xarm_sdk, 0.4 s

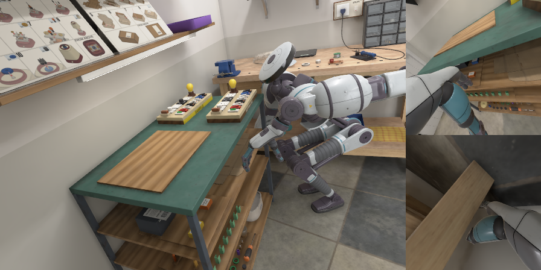R 512 -752 143, -27 -76 58, -20 -55 -81, 105, tips 30 58 150, 38 177 119, 3 188 128. L 533 505 781, 1 0 -100, -100 4 -1, 119, tips 22 14 152, 30 -130 154, 6 -130 154. Base. Camera 773 1356 1385, -2 -90 -44, -97 12 -20
right.set_servo_cartesian([512.3, -751.8, 142.9, -54.3, -0.2, 160.1])
right.set_gripper_position(748)
right.move_thumb(30.1, 57.6, 150.3)
right.move_index(37.7, 177.4, 119.5)
right.move_middle(3.0, 188.1, 127.8)
left.set_servo_cartesian([533.2, 504.8, 780.9, -179.6, 0.3, -92.0])
left.set_gripper_position(850)
left.move_thumb(21.5, 13.7, 151.9)
left.move_index(29.9, -129.6, 153.6)
left.move_middle(5.8, -130.1, 154.5)
base.move(0.0, 0.0, 0.0)

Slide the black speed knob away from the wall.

right.set_servo_cartesian([516.3, -741.9, 140.6, -54.5, -0.3, 160.1])
right.set_gripper_position(769)
right.move_thumb(29.9, 57.7, 150.3)
right.move_index(37.8, 177.6, 119.6)
right.move_middle(13.7, 195.0, 117.4)
left.set_servo_cartesian([533.2, 504.6, 781.1, -179.6, 0.3, -92.0])
